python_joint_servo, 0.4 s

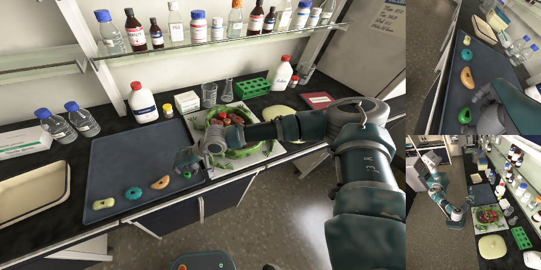R joints 86 37 -113 113 81 -32 -7, 420 33 43, 1 0 -100, 13 99 0, 29, tips 15 17 124, 15 77 125, 6 43 75, -10 40 66, -21 40 59. Torso joints 686. Base. Head -5 49. Camera 131 -9 603, 65 -5 -76, -8 -100 0
arm.servo_j([1.505, 0.653, -1.964, 1.970, 1.411, -0.552, -0.123])
arm.gripper.move(0.029)
arm.move_thumb(0.015, 0.017, 0.124)
arm.move_index(0.015, 0.077, 0.125)
arm.move_middle(0.006, 0.043, 0.075)
arm.move_ring(-0.010, 0.040, 0.066)
arm.move_little(-0.021, 0.040, 0.059)
torso.move(0.686)
base.move(0.000, 0.000, 0.000)
head.move(-0.085, 0.861)

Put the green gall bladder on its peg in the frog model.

arm.servo_j([1.475, 0.636, -1.992, 1.938, 1.377, -0.513, -0.118])
arm.gripper.move(0.024)
arm.move_thumb(0.015, 0.020, 0.124)
arm.move_index(0.015, 0.074, 0.125)
arm.move_middle(0.005, 0.044, 0.074)
torso.move(0.687)
